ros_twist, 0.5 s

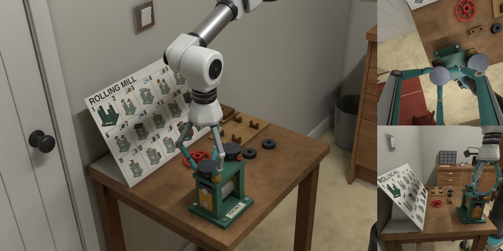R 504 90 179, 0 0 -100, -94 -33 0, 49, tips 0 -31 198, 27 15 199, -27 15 199. Base. Camera 198 1083 972, 28 -79 -54, -95 -30 -6

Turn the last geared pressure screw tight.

twist: {linear: {x: 0.000, y: -0.001, z: -0.001}, angular: {x: 0.00, y: -0.02, z: -2.19}}
gripper: {position: 0.034}
thumb: {thumb_x: 0.000, thumb_y: 0.000, thumb_z: 0.000}
index: {index_x: 0.002, index_y: 0.000, index_z: 0.002}
middle: {middle_x: 0.000, middle_y: 0.000, middle_z: 0.000}
cmd_vel: {linear: {x: 0.000, y: 0.000}, angular: {z: 0.000}}
